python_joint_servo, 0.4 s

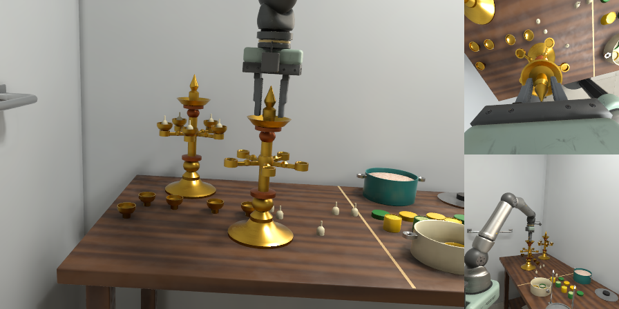R joints 25 27 22 85 -10 71 -126, 580 -88 268, 0 0 -100, -83 -56 0, 36. Torso joints 480. Base. Camera -4 566 376, 71 -67 -23, -68 -73 5
arm.servo_j([0.430, 0.463, 0.380, 1.477, -0.176, 1.238, -2.192])
arm.gripper.move(0.036)
torso.move(0.480)
base.move(0.000, 0.000, 0.000)

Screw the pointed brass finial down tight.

arm.servo_j([0.422, 0.461, 0.369, 1.477, -0.171, 1.237, -2.145])
arm.gripper.move(0.016)
